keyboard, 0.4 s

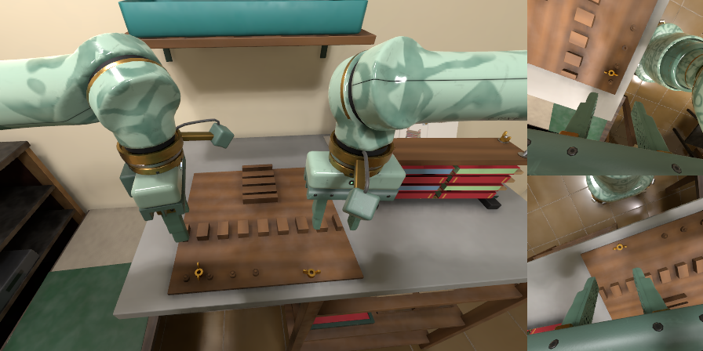R 114 294 219, 1 100 0, -100 1 3, 46. L -131 293 219, 0 100 -2, 24 -2 -97, 46. Base. Head 0 42. Camera 502, 0 67 74, 100 0 0

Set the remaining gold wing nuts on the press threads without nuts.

B -2 7 0.0
